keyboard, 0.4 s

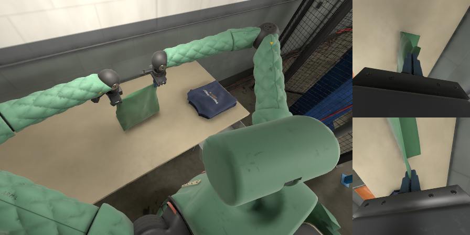R -61 680 695, -15 96 22, -54 -26 80, 3. L -268 690 554, -15 96 22, -54 -26 80, 2. Base. Camera 1828, 7 82 57, 100 -9 0

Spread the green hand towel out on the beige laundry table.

R> d27 f47 s39 x3 L> d27 f46 s40 k1 x2
